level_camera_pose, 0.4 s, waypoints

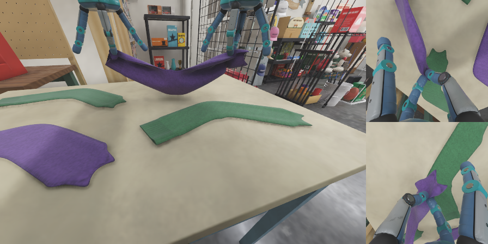R 122 23 353, 0 100 1, -55 1 -83, 0, tips 0 -6 124, 76 0 122, 0 8 124, -76 0 122. L -182 23 371, 0 100 0, 40 0 -92, 0, tips 0 5 124, 80 0 120, 0 -8 124, -80 0 121. Base. Head 0 34. Camera 281, 0 57 82, 100 0 0
R531506338500600501445501417000t500500500i500500500m500500500r500500500 L454506343500600500540500408000t500500500i500500500m500500500r500500500 B500500500 E500500

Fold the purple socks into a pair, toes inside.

R512505321500600500435500424000t500517490m500477485 L438505334500600500529500404000t500484490i505500498m500523486r495500497 B501500500
